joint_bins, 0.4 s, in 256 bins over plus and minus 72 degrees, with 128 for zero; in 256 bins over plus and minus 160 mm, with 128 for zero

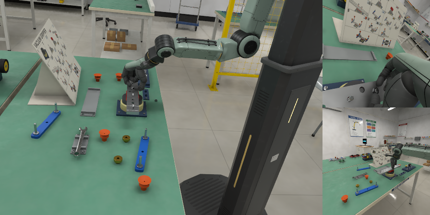R joints -71 0 93 -33 -72 59, 326 410 886, 4 0 -100, 96 27 4, 9, tips 22 36 129, 23 76 131, 8 52 90, -13 48 79. Torso joints 823. Base. Camera -645 1004 1432, 69 -54 -48, -56 -82 11

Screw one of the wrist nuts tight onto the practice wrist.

142 122 135 157 151 72 21 128 128 128 128 128 128 128 128 128 128 128 128 128 128 128 128
